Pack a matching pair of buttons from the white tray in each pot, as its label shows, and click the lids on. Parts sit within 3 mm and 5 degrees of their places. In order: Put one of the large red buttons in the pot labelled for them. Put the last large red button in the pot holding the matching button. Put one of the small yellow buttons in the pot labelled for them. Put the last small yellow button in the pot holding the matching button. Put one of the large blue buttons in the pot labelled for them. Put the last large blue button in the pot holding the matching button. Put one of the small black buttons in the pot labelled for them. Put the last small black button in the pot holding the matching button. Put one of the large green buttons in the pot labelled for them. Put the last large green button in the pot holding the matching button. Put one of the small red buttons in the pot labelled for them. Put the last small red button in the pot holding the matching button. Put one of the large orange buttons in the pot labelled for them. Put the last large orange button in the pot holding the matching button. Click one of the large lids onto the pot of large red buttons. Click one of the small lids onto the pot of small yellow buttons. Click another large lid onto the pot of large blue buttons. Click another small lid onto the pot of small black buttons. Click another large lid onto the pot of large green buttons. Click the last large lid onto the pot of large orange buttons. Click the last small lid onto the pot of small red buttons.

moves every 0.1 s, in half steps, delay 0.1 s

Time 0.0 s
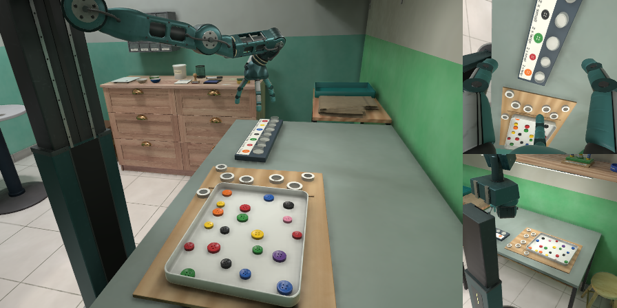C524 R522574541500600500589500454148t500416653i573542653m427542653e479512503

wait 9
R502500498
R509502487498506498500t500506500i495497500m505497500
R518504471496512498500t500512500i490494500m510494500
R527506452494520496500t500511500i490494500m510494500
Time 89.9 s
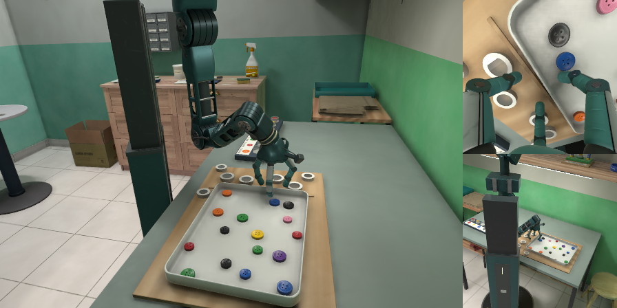C524 R528616450500600500403500474059t500461646i533519645m467519645e476589492

R500490448t500511491i491495491m509495491
R500496441i496497497m505497497
R499500450m503499499
R499502465t500503499i496498499m503498499
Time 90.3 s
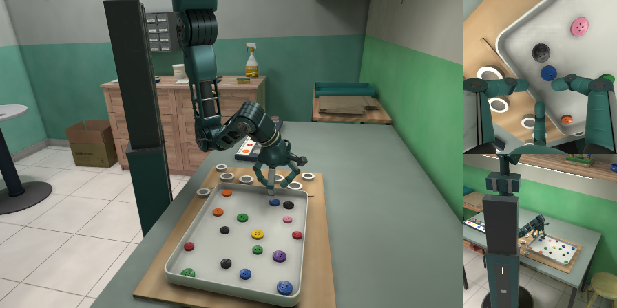C524 R528615440500600500403500474040t500472637i525514637m475514637e480588486

R500504479t500495503i497498499
Rt500497501i493496497m507496497
Rt500502499i499500500m501500500
R500500500t500507496i498499499m502499499
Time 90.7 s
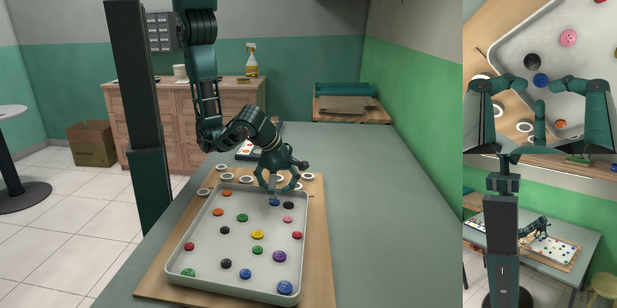C524 R528615436500600500403500474034t500470638i520512635m480512635e481588482

Rt500510496i496498498m504498498
Rt500501500i501501501m499501501
hold
hold
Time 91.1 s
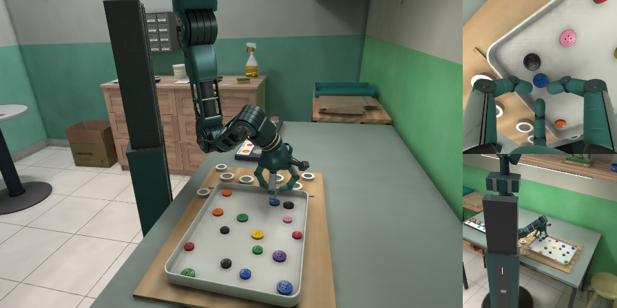C524 R528616436500600500403500474028t500477635i519511635m481511635e481588482

R500508500500498500500
R499518498500496500500
R499526498500494500500
R499532498500494500500
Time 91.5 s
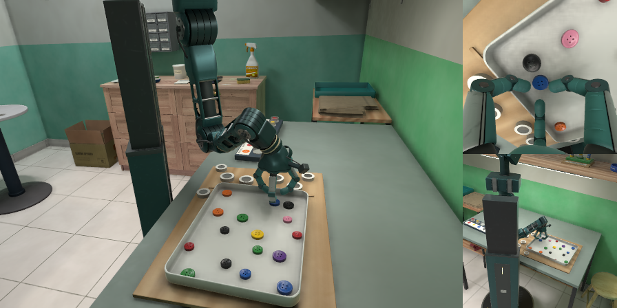C524 R528618436500600500404500472033t500475636i521512636m478512636e481588483

R499528498500496500500
R500518500
R500508500
hold
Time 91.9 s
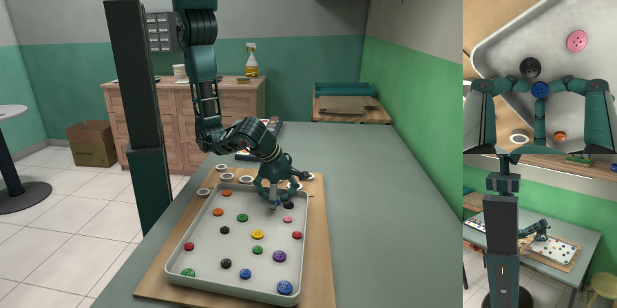C524 R528623436500600500405500470033t500475636i521512636m478512636e480588484

hold
Rt500503500i498499500m502499500
Rt500505500i496498500m504498500
R500498500500498500500t500505500
Rt500504500i496498500m504498500
Rt500499500i499500500m501500500
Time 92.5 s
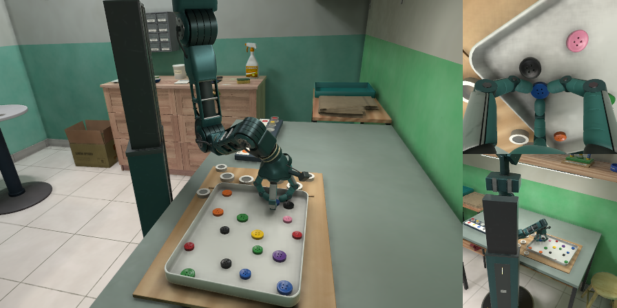C524 R528623436500600500405500469027t500479636i519511636m481511636e480588484

Rt500501499i497498498m503498498
Rt500501498i496498497m504498497
Rt500503498i495497497m505497497
Ri494497497m506497497
Rt500504498i494496497
Rt500505498i493496496m507496496
Rt500505497i492495495m508496495
R500498500t500506497m509495495
R500494500i491495494
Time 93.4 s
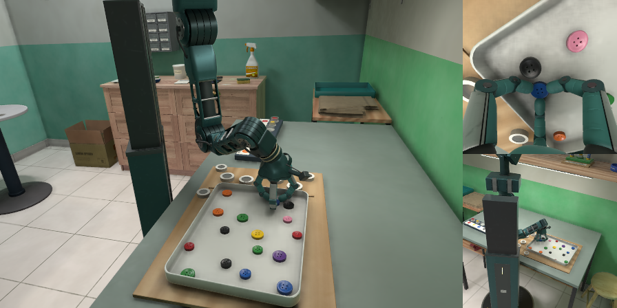C524 R528623436500600500405500469025t500479636i518510636m482511636e480588484

R500484500
R501474502
R502452506500498500500
R505436517500496500500
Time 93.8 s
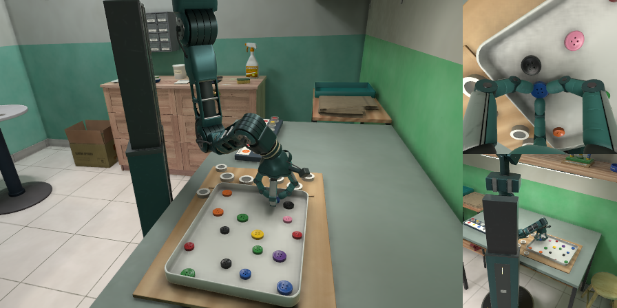C524 R528619436500600500405500469025t500479636i518510636m482510637e481588482

R514444552500492500500
R523466587501490502500
R527484607501486502500
R528494611500484500500
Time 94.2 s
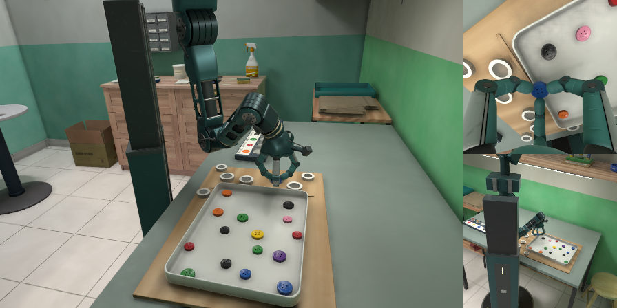C524 R532608449500600500407499463025t500479636i518510636m482510637e481588487

R528500609502482499500
R527502607502480499500
R527502607502482499500
R526500609502482499500
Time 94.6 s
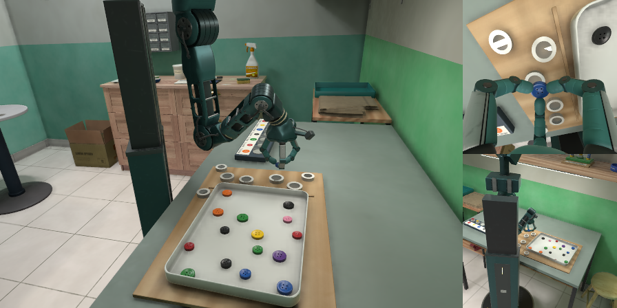C524 R537608470499600499412499452025t500479636i518510636m482510637e478589492

R518500612502482499500
R510500612501484497500
R506500611501484497500
R502502613502484499500
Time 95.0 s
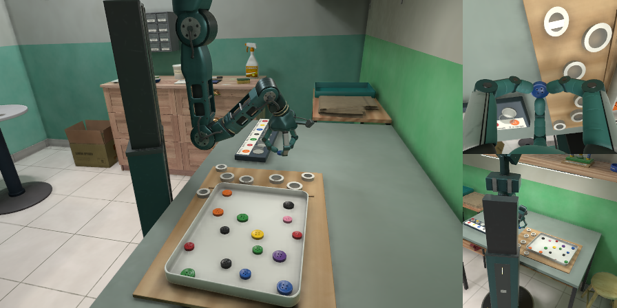C524 R541608494500600499419499441025t500479636i518510636m482510637e474589494

R502502613502482499500
R504500612502480499500
R504500612502478499500
R502500613502480499500
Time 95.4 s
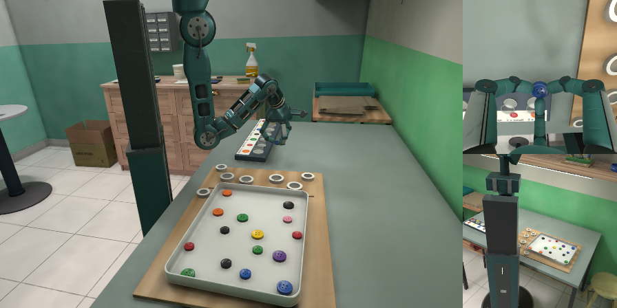C524 R541608519500600499428499430025t500479636i518510636m482510637e476589494

R502500613503482501500
R502500613503482501500
R502500613502482499500
R502500613502484499500
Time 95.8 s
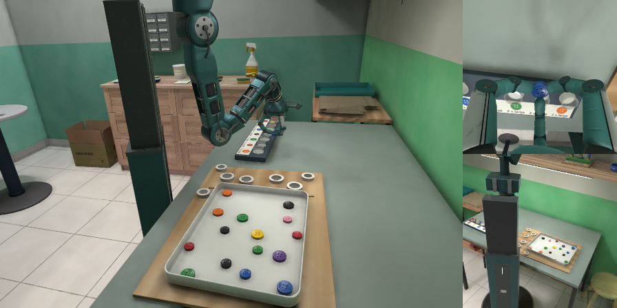C524 R541608546500600499441499420025t500479636i518510636m482510637e487588503

R504500612502484499500
R503500610502484499500
R502500606502484499500t500506496i491495495m510495494
R500502601502484499500
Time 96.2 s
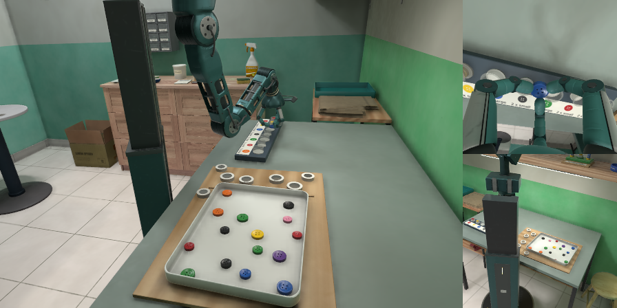C524 R541608567500600499449499414025t500479636i518510636m482510637e493585513

R501504584502488499500
R501506565502492499500
R502508541502494499500
R500508521
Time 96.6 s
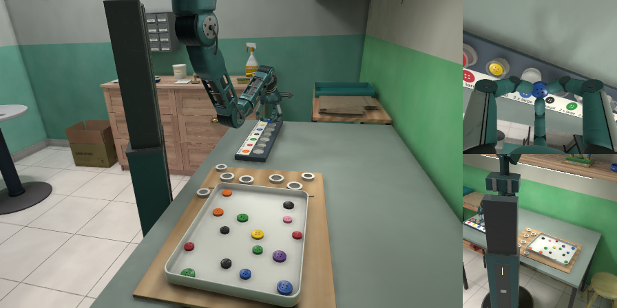C524 R541609587500600499458499409025t500479636i518510637m482510637e498580525

R500506506
hold
hold
R502500499
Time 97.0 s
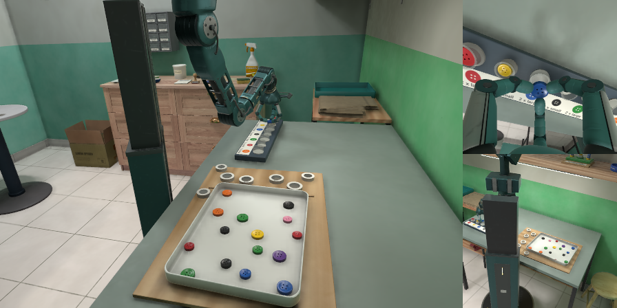C524 R541610589500600500459500409025t500479636i518510637m482510637e498580525

hold
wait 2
R500506500
R500512500
R498518501
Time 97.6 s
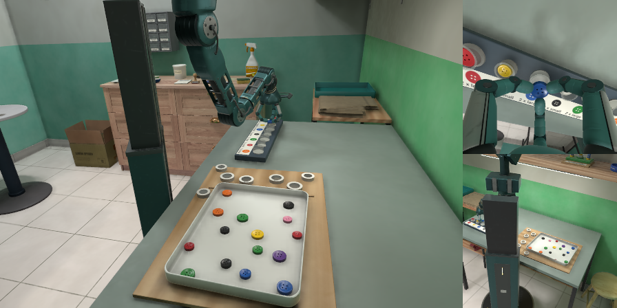C524 R542611589500600500459500409025t500479636i518510637m482510637e498580525

R500520500
R500516500
R500510500
hold
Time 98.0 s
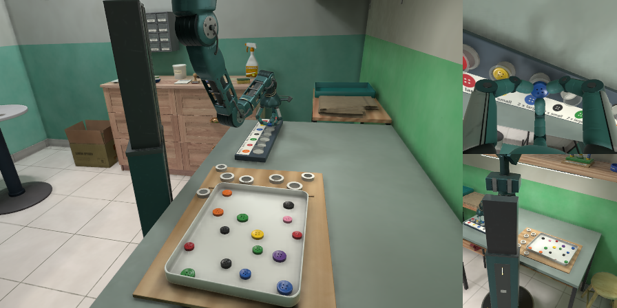C524 R542615589500600500459500409025t500479636i518510637m482510637e497580524

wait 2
Rt500503498i495497497m505497497
Rt500500501i499500500m501500500
Rt500499500i501500500m499500500
Rt500498500i502501500m498501500
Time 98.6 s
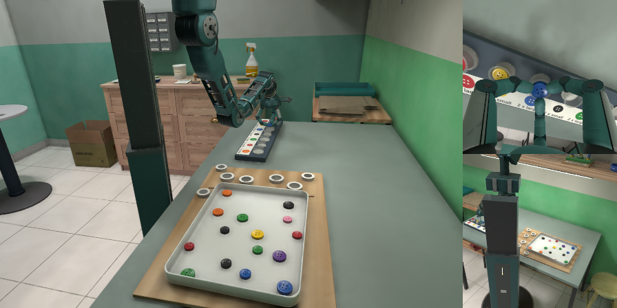C524 R541615589500600500459500409025t500479637i518510637m482510637e497581524

Rt500497500i503502500m497502500
Rt500497500i503502500m497502500
hold
hold
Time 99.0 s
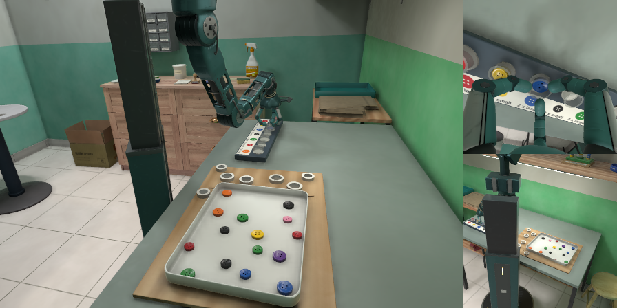C524 R541615589500600500459500409032t500475637i521512637m479512637e497581524

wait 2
R500490500t500495500i504502500m496502500
R501476496t500491502i509505503m491505503
R500460481500502500500t500488508i513508511m487508511
R500452460500506500500t500485516i511506514m489506514
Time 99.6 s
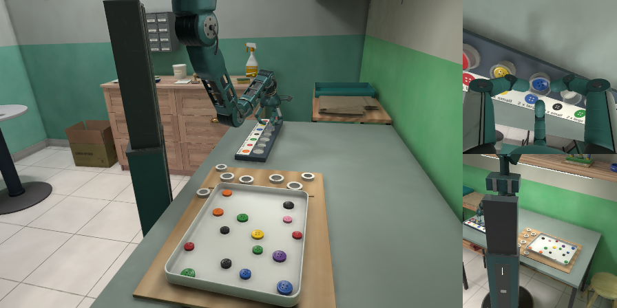C524 R541613589500600500459500409041t500471637i525514637m475514637e497580524

R501464430500510500500t500489513
R502482405501514502500i505503506m496503506
R502494393499518503500t500496503
R501498391498520501500t500499500
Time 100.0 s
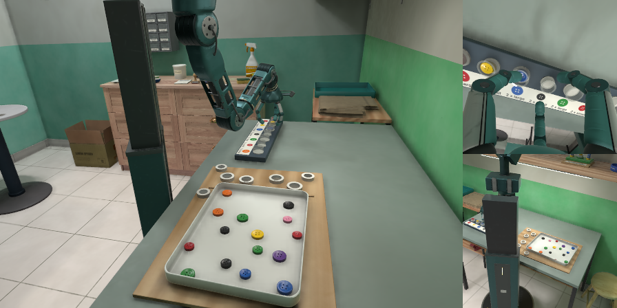C524 R542605575500600501453501412068t500456653i536521651m464521651e496583517

R501500391498522501500
R503502390498524501500
R503502390498526501500
R501502391498526501500
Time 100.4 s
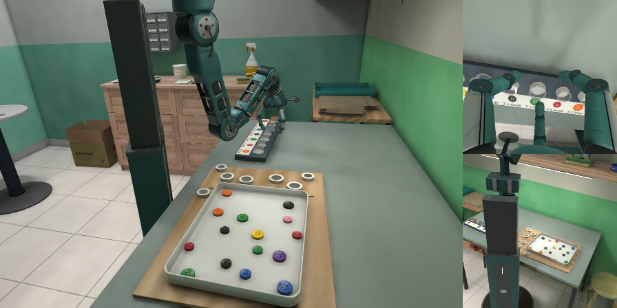C524 R542605551500600501439501421072t500456653i539522652m462522652e489587505

R501500391497530499500
R504500392498532501500
R504500392498532501500
R503500390498532501500
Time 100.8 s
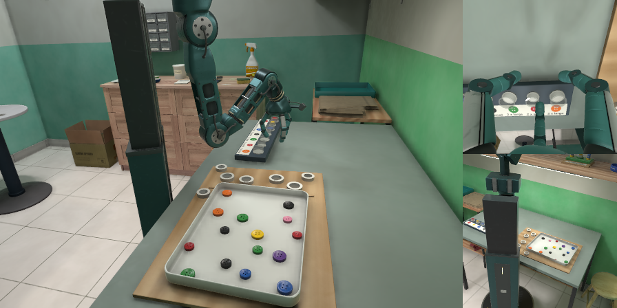C524 R542605527500600501423500436072t500456653i539522652m462522652e481589497

R503502390498532501500
R503502390497532499500
R501500391497532499500
R501500391498532501500
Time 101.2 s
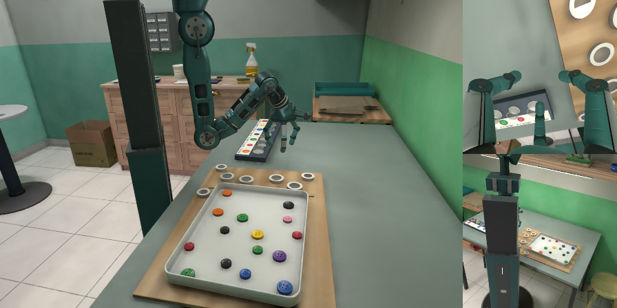C524 R543605503500600501410500457072t500456653i539522652m462522652e476589494

R500502391498530501500
R500502391498528501500
R497500390498528501500
R496500388498528501500
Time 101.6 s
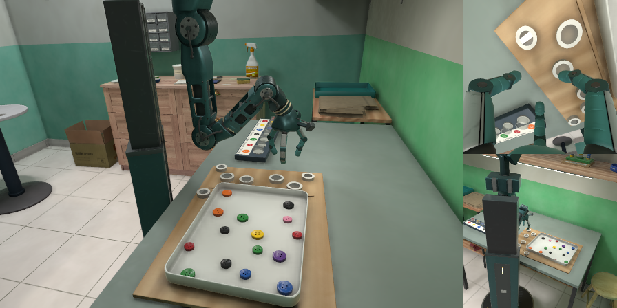C524 R542605480500600501402500478072t500456653i539522652m462522652e477589493

R497500390498530501500
R497500390498532501500
R497500390498532501500
R497500390498532501500
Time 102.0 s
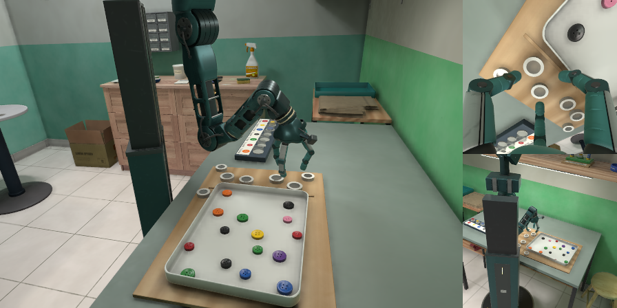C524 R541605456500600501400500501072t500456653i539522652m462522652e483588488

R497500390498530501500
R497500390498530501500
R497500390497530499500
R496498392497530499500
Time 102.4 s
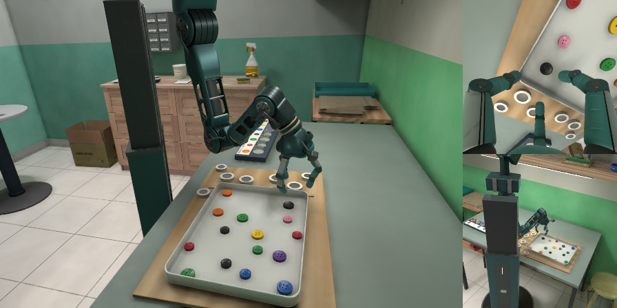C524 R540605432500600501403499524072t500456653i539522652m462522652e489586477

R496498392498530501500
R496500392498528501500
R495500390498528501500
R496500392498528501500
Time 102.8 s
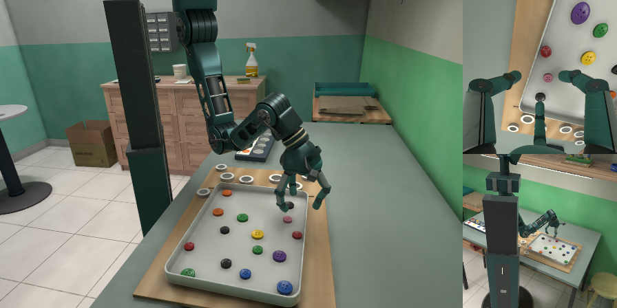C524 R540605408500600501411500545072t500456653i539522652m462522652e494581464

R496498392498528501500
R496500392497528499500
R498500392497528499500
R498500392498528501500
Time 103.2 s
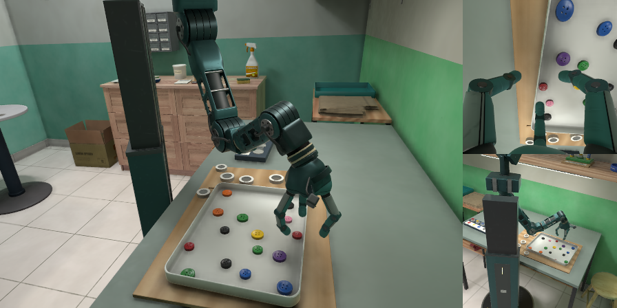C524 R538605385500600501422499563072t500456653i539522652m462522652e497573450

R497504396498526501500
R496510407497526499500
R499522429496524499500
R500532452496520501500
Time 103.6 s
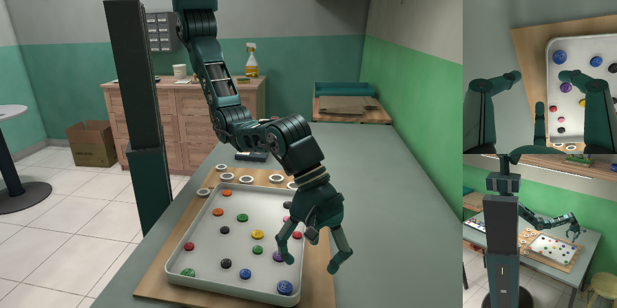C524 R537607362500600501436499577072t500456653i539522652m462522652e500560435

R503530476498514501500
R503520491
R502512499497502499500
hold
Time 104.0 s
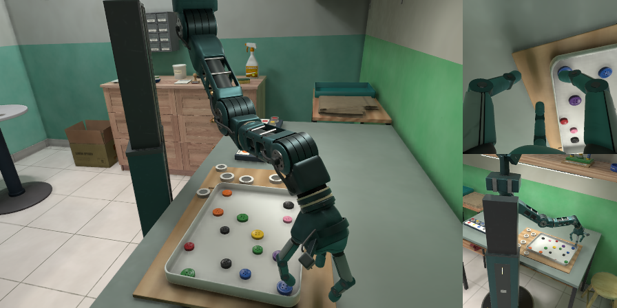C524 R537612355500600501445499584072t500456653i539522652m462522652e502554431

hold
hold
hold
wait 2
R501506502
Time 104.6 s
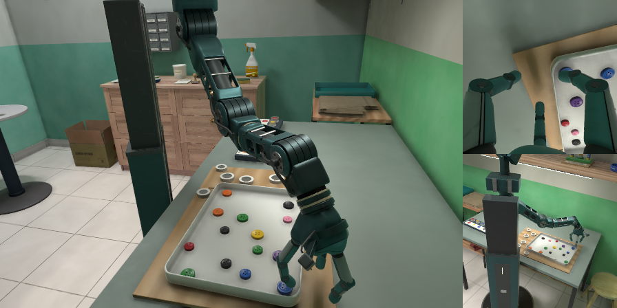C524 R537613355500600500445500584072t500456653i539522652m462522652e502555431

R501516502
R503524501
R503524501
R501518502
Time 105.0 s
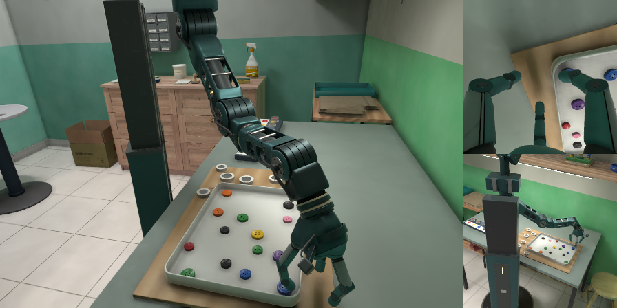C524 R538617356500600500445500584072t500456653i539522652m462522652e502555431

R500512500
hold
R498500501
R495500506
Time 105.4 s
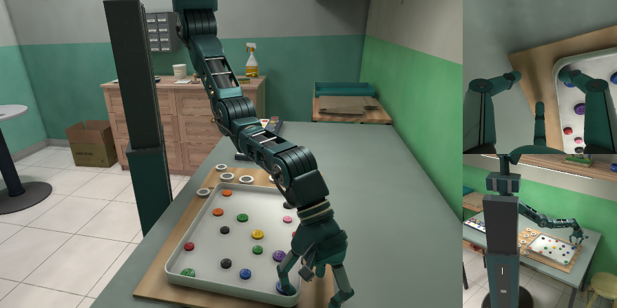C524 R538619356500600500445500584072t500456653i539522652m462522652e502555431

R490500514
R486500523
R483498526
R486500523
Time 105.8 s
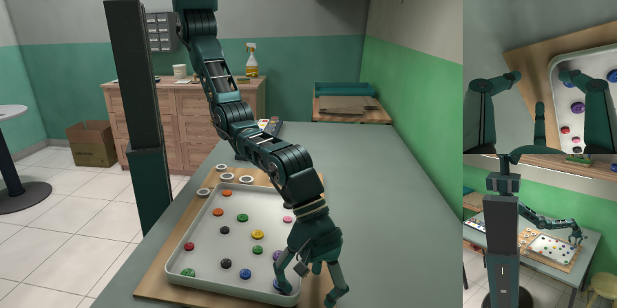C524 R536619358500600500445500584072t500456653i539522652m462522652e500559434

R490500516
R494496508
R498494501
R500496500
